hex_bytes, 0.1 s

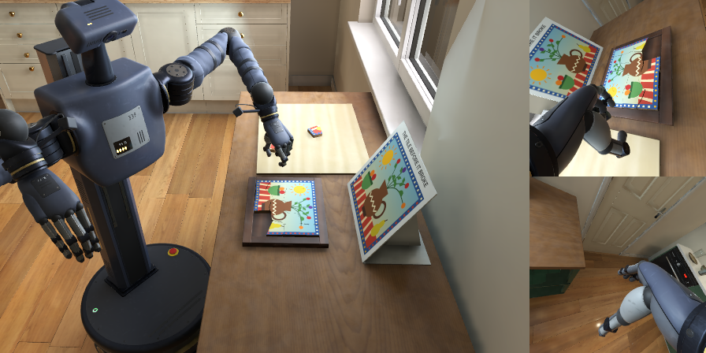R -363 578 580, 0 100 0, 77 0 -64, 96, tips 15 -12 123, 21 106 124, 4 106 125, -13 107 122, -28 104 102. L 26 816 1146, -2 100 0, -55 -2 83, 32, tips 16 -14 109, 16 -80 109, 6 -44 74, -10 -40 66, -21 -39 59. Base. Camera 891, -1 61 79, 100 1 0

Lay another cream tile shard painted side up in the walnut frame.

8008008008008008000008008008008008008008008008008008008008008008007948AF80E7EE801918A87800800800800800800800800800800800800800800800800800800
